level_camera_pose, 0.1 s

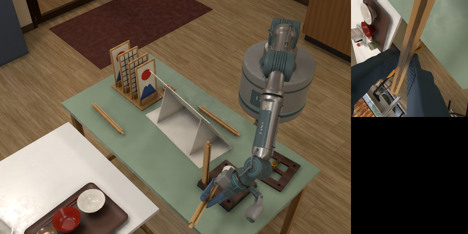R 113 1334 856, -66 75 -7, 70 57 -44, 19. Base. Camera 1467, 0 71 70, 100 1 0
R528833464434575493570557456019 B500500500

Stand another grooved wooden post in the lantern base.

R533832463432572488573566480010
